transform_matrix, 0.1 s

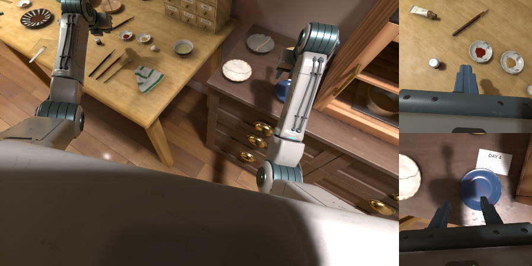R 650 -181 828, 34 -3 -94, -8 -100 0, 52. L 778 550 809, 61 15 -78, 24 -97 0, 0. Camera 117 14 1340, 45 10 -89, 21 -98 0
right matrix: 0.936 -0.084 0.341 0.650 -0.079 -0.996 -0.028 -0.181 0.342 0.000 -0.940 0.828; gripper: 0.052
left matrix: 0.755 0.239 0.610 0.778 0.186 -0.971 0.151 0.550 0.629 -0.001 -0.778 0.809; gripper: 0.000

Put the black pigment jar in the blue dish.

right matrix: 0.936 -0.084 0.341 0.650 -0.079 -0.996 -0.029 -0.180 0.342 0.000 -0.940 0.828
left matrix: 0.748 0.278 0.603 0.768 0.217 -0.961 0.174 0.576 0.628 0.000 -0.778 0.799; gripper: 0.029
